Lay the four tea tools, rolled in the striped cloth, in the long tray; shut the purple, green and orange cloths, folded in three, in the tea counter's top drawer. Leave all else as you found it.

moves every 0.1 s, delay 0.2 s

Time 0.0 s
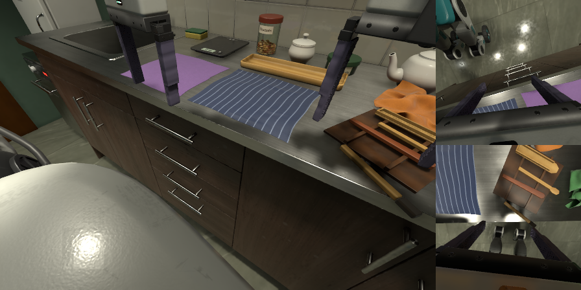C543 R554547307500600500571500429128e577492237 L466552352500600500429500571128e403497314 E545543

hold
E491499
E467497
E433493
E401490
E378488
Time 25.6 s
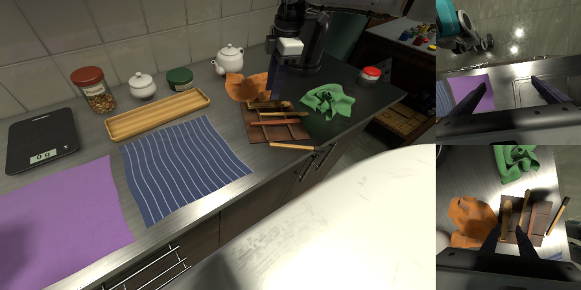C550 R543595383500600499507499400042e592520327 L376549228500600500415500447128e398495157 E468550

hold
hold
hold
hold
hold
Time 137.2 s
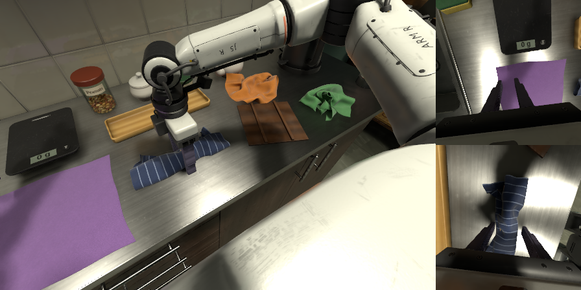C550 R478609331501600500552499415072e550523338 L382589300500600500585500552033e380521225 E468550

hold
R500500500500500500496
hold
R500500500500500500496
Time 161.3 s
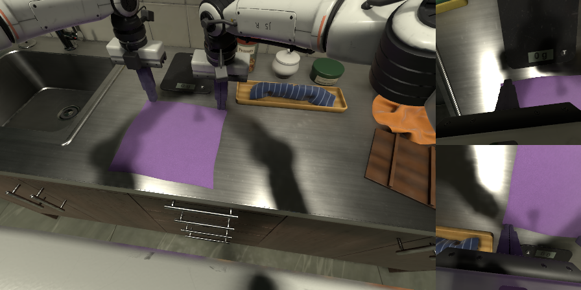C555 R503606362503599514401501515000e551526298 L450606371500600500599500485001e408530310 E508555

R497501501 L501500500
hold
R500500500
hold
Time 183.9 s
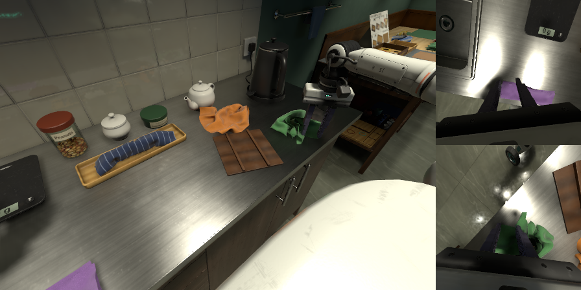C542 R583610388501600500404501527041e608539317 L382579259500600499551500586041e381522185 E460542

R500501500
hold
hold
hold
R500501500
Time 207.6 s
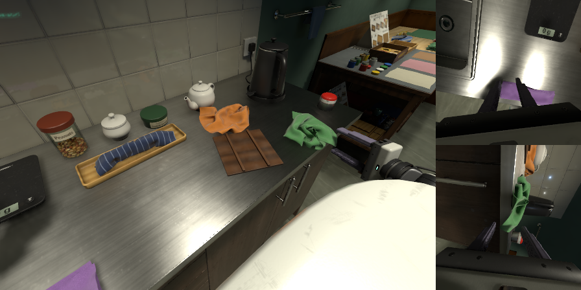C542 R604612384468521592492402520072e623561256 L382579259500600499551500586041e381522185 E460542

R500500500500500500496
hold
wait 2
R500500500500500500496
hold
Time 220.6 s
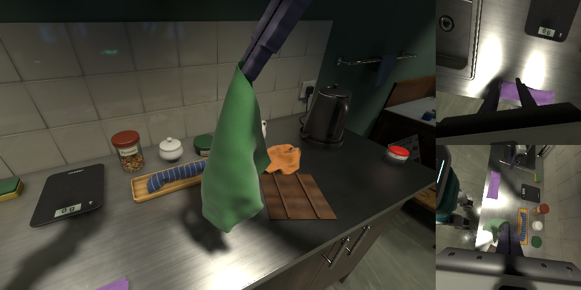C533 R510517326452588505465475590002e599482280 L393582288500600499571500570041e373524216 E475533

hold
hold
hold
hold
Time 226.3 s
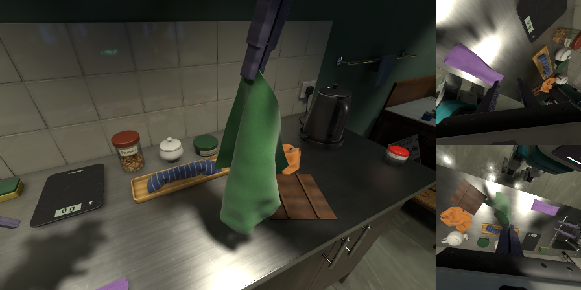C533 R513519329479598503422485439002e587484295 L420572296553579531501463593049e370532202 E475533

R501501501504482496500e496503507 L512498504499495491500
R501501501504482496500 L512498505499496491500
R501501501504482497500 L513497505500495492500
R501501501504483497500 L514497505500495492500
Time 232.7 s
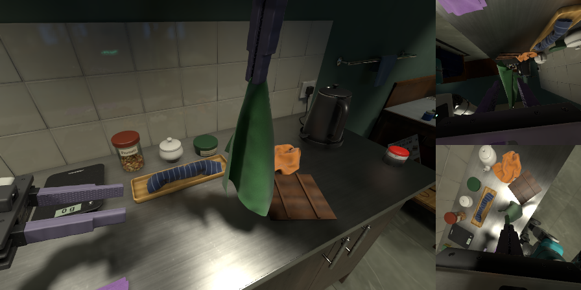C533 R515521333495599512568512428002e582488303 L460567311587526542456500590049e371551214 E475533

R500500500500506500500 L515503503501493499500
R500500500500507500500 L518504503502492499500
R500500500500508500500 L520505504502490498500
R500500500500509500500 L522505505502489498500
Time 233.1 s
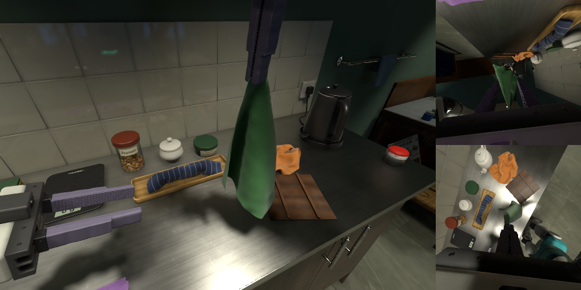C533 R515521333496599513560512421002e582488302 L468569313582523553446499584049e371551214 E475533

R500499500500509500500e497499500 L524504505502490498500
R500499500500509500500e497500501 L525503504502490497500e506455530
R500500501500509500500 L523504505502489497500e512450538
R500500500501510500500 L520506506502488498500e517460541
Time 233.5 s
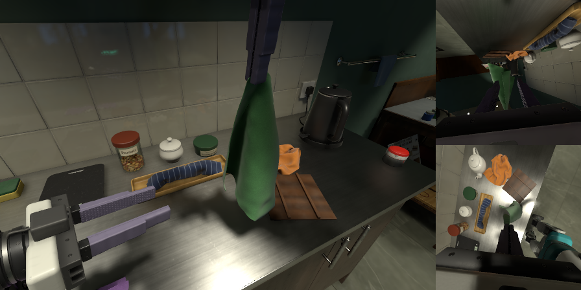C533 R515521332498599513550512414002e581487302 L478570315575518564435500576049e373540223 E475533

R500500500501510500500 L520506506502488499500e522476543
R500500500500509500500 L520506506502488499500
R500500500500508500500 L519506505501489499500
R500500500500507500500 L518506504501491499500
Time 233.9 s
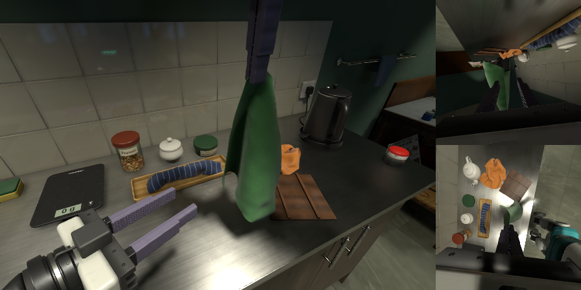C533 R515521333500599514537513408002e580486301 L487572317563514577423499563049e382529241 E475533

R500500500500507500500 L516504503502492499500
R500500500500506500500 L512502503501494498500
R500500500500504500500 L509501502501495499500
R500500500500502500500 L506501501501497499500
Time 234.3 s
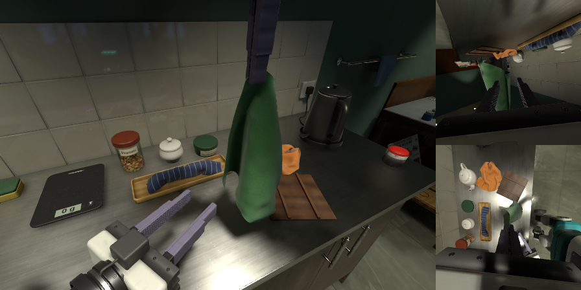C533 R515521333501599514528513405002e579485301 L493574318553512584416500554049e391532254 E475533

R500500500500501500500 L505501501500498499500
R500500500500501500500
hold
hold
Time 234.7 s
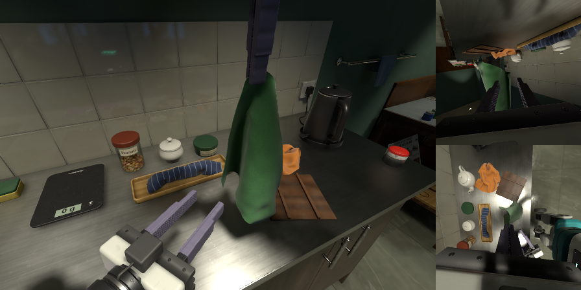C533 R515521333502599513525513404002e579485300 L496575319550511586414500550049e395534258 E475533

hold
L501500501500500500497
L502500503500500500496
L504500507
L506500510
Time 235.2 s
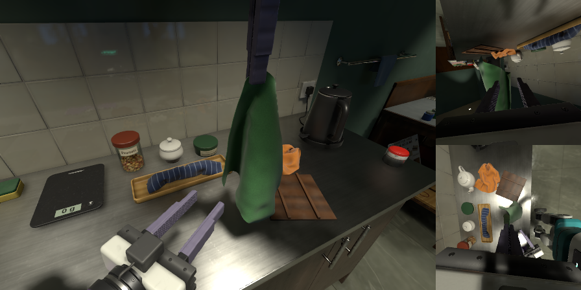C533 R515521333502599513525513404002e579485300 L496575319550511586414500550049e395534258 E475533

L508501513500500500497
L510501516
L511501518500500500497
L511501519
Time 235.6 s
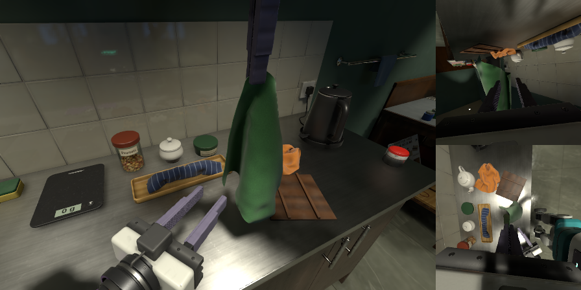C533 R515521333502599513525513404002e579485300 L499575324550511586414500550042e399534261 E475533

L511501519500500500497
L510501517
L508501514500500500497
L506501511
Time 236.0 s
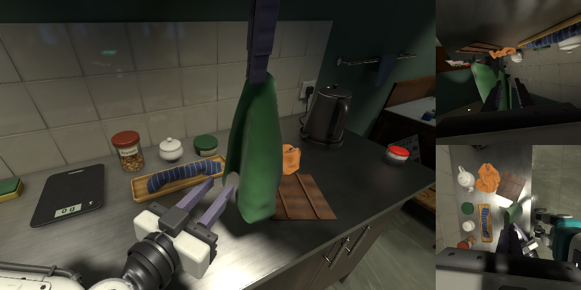C533 R515521333502599513525513404002e579485300 L504576333550511586413500550036e404535265 E475533

L504501508
L503501504
hold
hold
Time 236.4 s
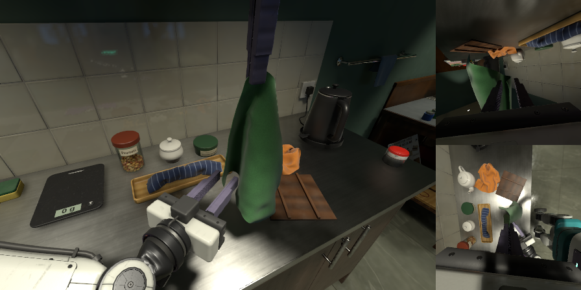C533 R515521333502599513525513404002e579485300 L506576337550511586414500550033e406536267 E475533

hold
L500500500500500500496
hold
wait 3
L500500500500500500496
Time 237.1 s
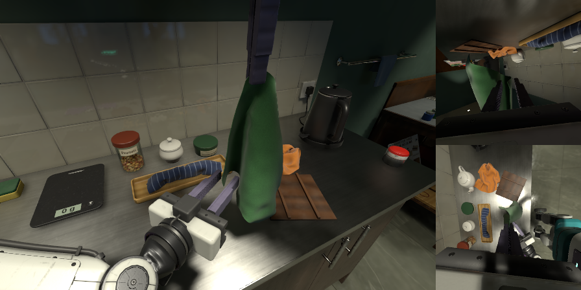C533 R515521333502599513525513404002e579485300 L506576337550511586414500550029e406536267 E475533

hold
L500500500500500500496
hold
L500500500500500500496
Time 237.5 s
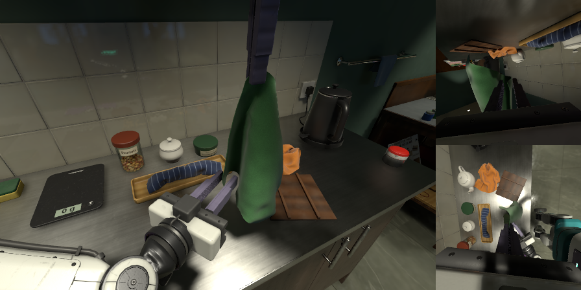C533 R515521333502599513525513404002e579485300 L506576337550511586414500550021e406536267 E475533

hold
L500500500500500500496
hold
L500500500500500500496
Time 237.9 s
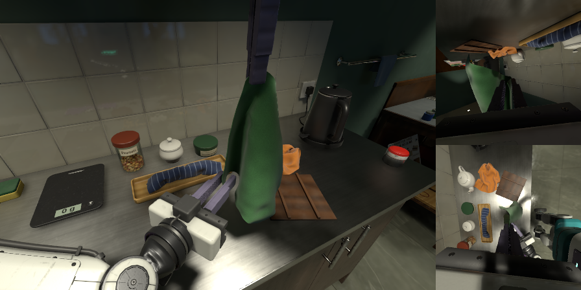C533 R515521333502599513525513404002e579485300 L506576337550511586414500550013e406536267 E475533

hold
L500500500500500500497
hold
L500500500500500500497
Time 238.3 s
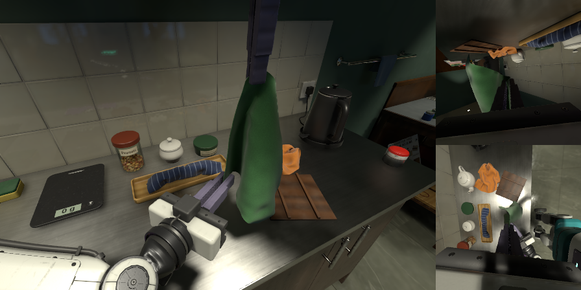C533 R515521333502599513525513404002e579485300 L506576337550511586414500550003e406536267 E475533

hold
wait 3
R500500500500500501500 L498499500500501501506
R500501500500499502500 L496498499499502502500
R500503501500499504500 L492496497498503504500
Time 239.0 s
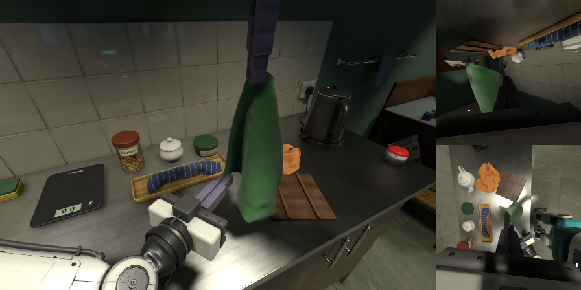C533 R515521333502599513525513404002e579485301 L506576337550511586414500550002e406535266 E475533

R500505502500498507500 L489495495498504505500e489475489
R500507503499497509500 L485493494497506507500e489460484
R501508504499497511500 L481491492495507509500e492452479
R500510504499497513500 L477489491494508511500e489449471
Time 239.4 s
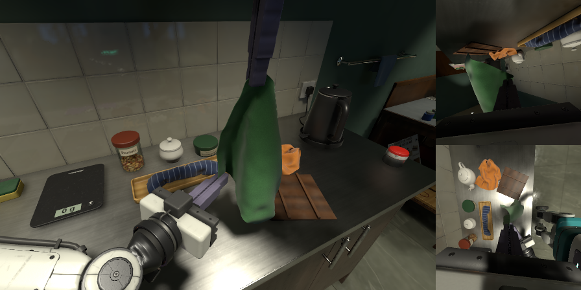C533 R515522333494599513527515405002e585488301 L502574335554516583417496555002e402524262 E475533

R500511504499496515500 L475488490494509512500e491451466
R500512504499495516500 L474487489494510512500e495453464
R500513504499495516500 L475486489494510512500e497460465
R500513504500496515500 L477486490494509513500e500466467
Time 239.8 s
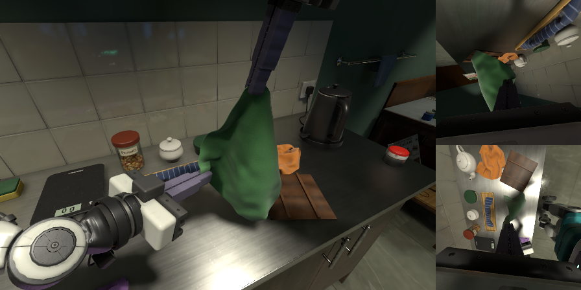C533 R515527335473596511528519406002e597498302 L492569331560532573426488566002e398503248 E475533

R500513504500495513500 L478486490494507515500
R500512503500495511500 L481486491494504516500
R499511502500495509500 L484487491495502516500
R499511502500495509500 L486488491495501517500
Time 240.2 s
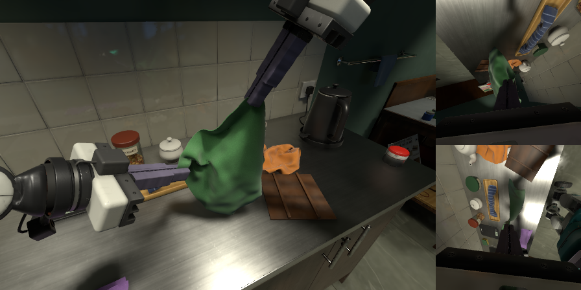C533 R515532337452587508531525408002e608510301 L482562327560550563438480576002e400489234 E475533

R499512502501494509500 L486487492495501517500e522474482
R500513501501494509500 L486486492496501517500e517481485
R499513502501495509500 L486486492496501517500e513486487
R499512502500495509500 L487485492496501516500e511490490
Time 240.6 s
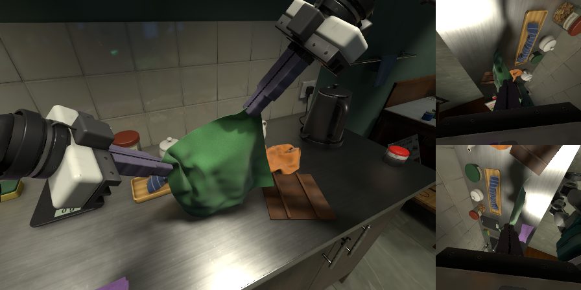C533 R515538338440580505534531411002e613519300 L475557323546568557445471578002e408478226 E475533

R499512501500495508500 L487486492496501516500e509493493
R499511501501495508500 L488487492496501515500e507495496
R499510501501496507500 L490489493496501513500e505497499
R499508501500497505500 L492491494497501510500e504498500
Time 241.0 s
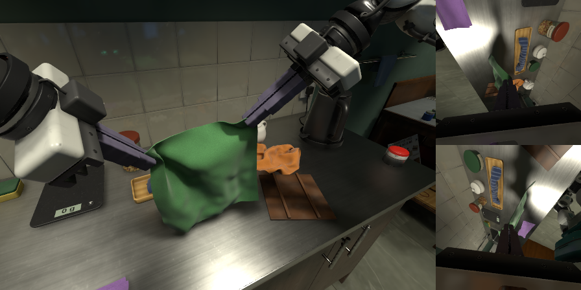C533 R514543338430572500537536414002e617526297 L469550319528580553455463581002e412475223 E475533

R499506501500497504500 L493493496498500508500e503499501
R500504501500498503500 L495496498499500505500e500500502
R500502501 L498498499499500503500e499501503
R500501500 L499499499
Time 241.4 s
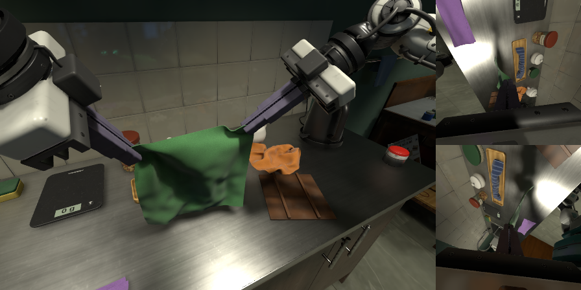C533 R514547338425566497538539416002e619529296 L466547317516585549461460583002e413474223 E475533

hold
hold
hold
hold
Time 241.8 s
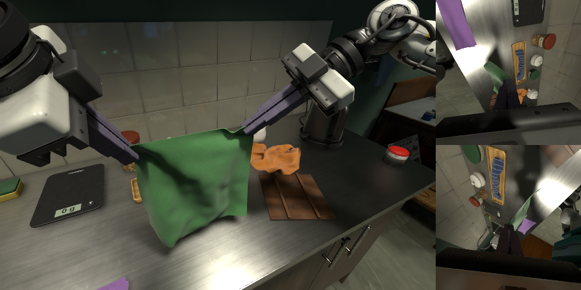C533 R514547339424565497538540416002e619529296 L465547317515586549462460583002e413474223 E475533

hold
hold
hold
hold
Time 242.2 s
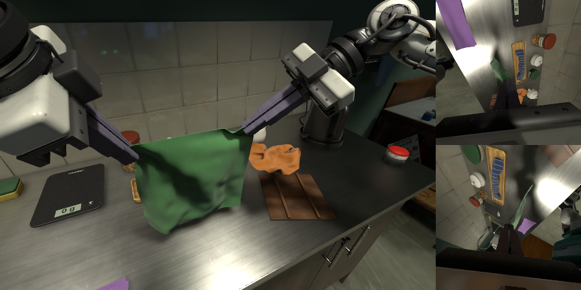C533 R514547339424565497538540416002e619529296 L465547317515586549462460583002e413474223 E475533

hold
hold
hold
hold
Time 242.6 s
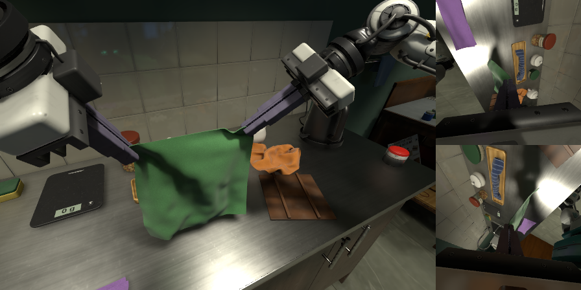C533 R514547339424565497538540416002e619529296 L465546317515586549462460583002e413474223 E475533

hold
hold
hold
hold
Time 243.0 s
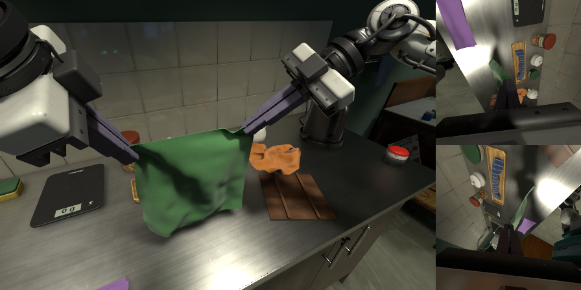C533 R514547339424565497538540416002e619529296 L465546317515586549462460583002e413474223 E475533

hold
hold
hold
hold
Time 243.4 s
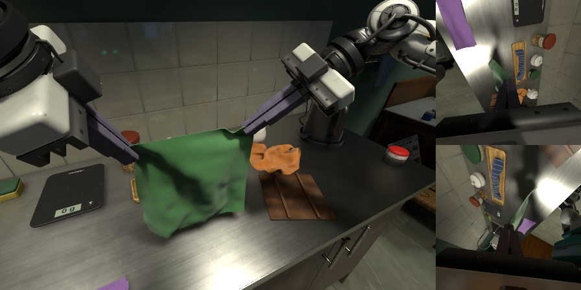C533 R514547339424565497538540416002e619529296 L465547317515586549462460583002e413474223 E475533

hold
hold
hold
hold
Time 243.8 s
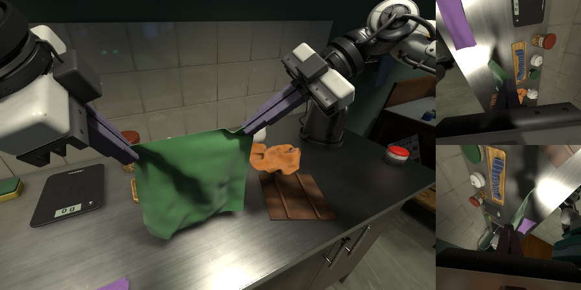C533 R514547339424565497538540416002e619529296 L465547317515586549462460583002e413474223 E475533

hold
hold
hold
hold
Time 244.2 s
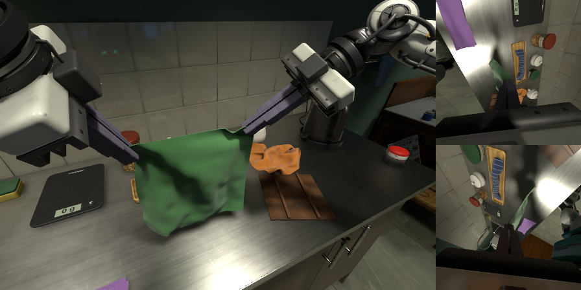C533 R514547339424565497538540416002e619529296 L465547317515586549462460583002e413474223 E475533

hold
hold
hold
hold
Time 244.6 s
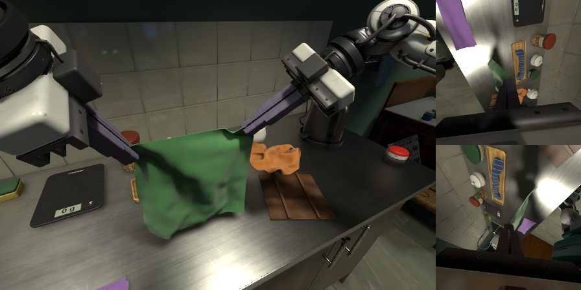C533 R514547339424565497538540416002e619529296 L465547317515586549462460583002e413474223 E475533

hold
hold
hold
hold
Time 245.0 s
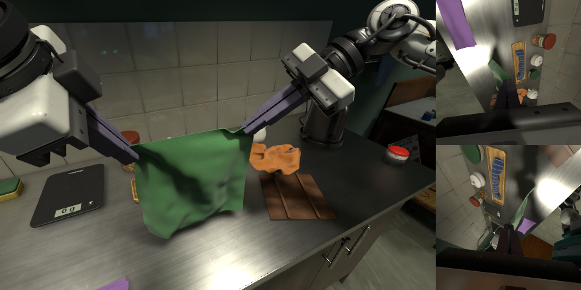C533 R514547339424565497538540416002e619529296 L465547317515586549462460583002e413474223 E475533

hold
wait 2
R500500501 L499500501
R499500502 L499500502 B498500500
R498500503 L498500503 B497500500
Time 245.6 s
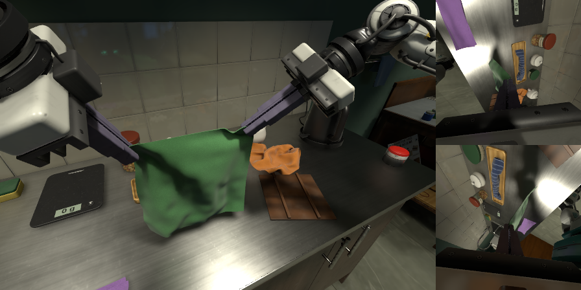C533 R514547339424565497538540416002e619529296 L465547317515586549462460583002e413474223 E475533

R499500503 L498500503 B496500500
R498500505 L498500504 B495500500
R497500506 L498500506 B493500500
R497500506 L497499507 B492500500
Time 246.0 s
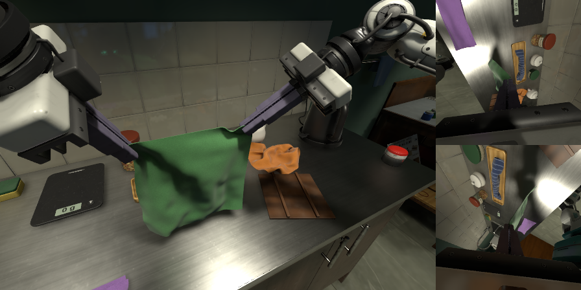C533 R513547340424565497538540416002e618528297 L464547318515586549462460583002e413475224 E475533

R497500507501500501500 L496499507 B492500500
R496500509 L496500508 B491500500
R496500510 L496500510 B490500500
R496500510 L495500510 B488500500
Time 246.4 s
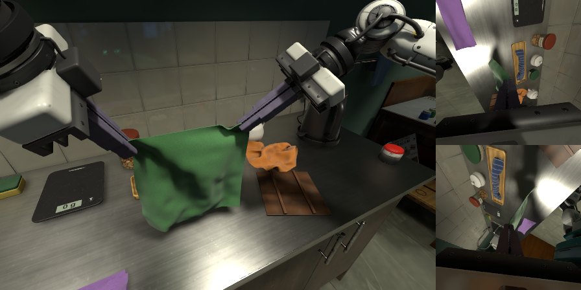C533 R512547343424565497538540417002e617527298 L463546321515586549462460583002e412476227 E475533

R495500511 L495500511 B488500500
R494500512 L495500511e502502507 B487500499
R494500513 L494500513e502502507 B486500499
R495500513 L494500513e500504508 B485500500
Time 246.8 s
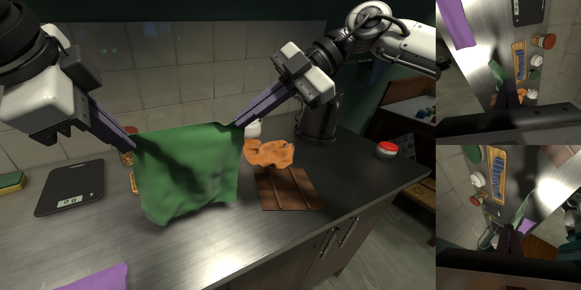C533 R510547348424565497538540417002e614525301 L461546326515586548462460583002e412478230 E475533

R494499513 L494500513e500505509 B485500500
R493500514 L493499514e500505509 B485500500
R493500515 L493500515e500505509 B485500500
R493500515 L493500515 B484500500
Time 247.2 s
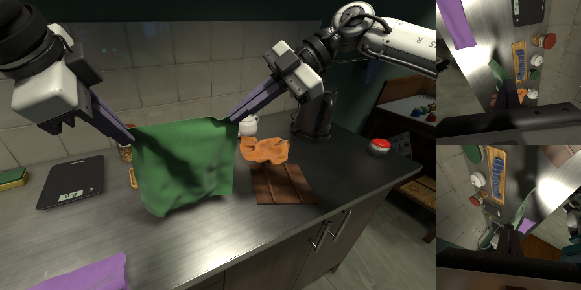C533 R507547354424565497538540417002e610522305 L458546332515586548462460583002e412480234 E475533

R493500514 L493500514 B483500500
R494500515 L493499514 B483500500
R494500515 L493500515 B483500500
R493500515 L493500516 B483500500
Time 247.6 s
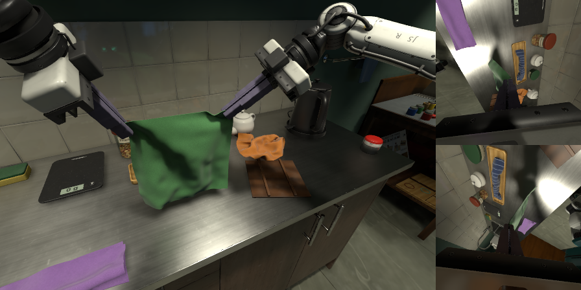C533 R504547360424565497538540417002e605520308 L455546338515586548462460583002e412483238 E475533

R493500515 L493500515 B483500499
R493500515 L493500515e504505509 B484500499
R493500515 L493500515 B484500500
R493500515 L493500515 B484500500
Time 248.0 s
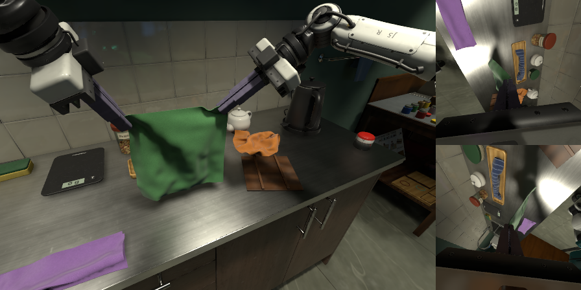C533 R501547367424565497538540417002e599518312 L452546345515586548462460583002e413486243 E475533

R493500515 L493500514 B484500500
R494500514 L493499513 B484500500
R494500513 L494500513 B485500500
R494500513 L494500513 B486500500
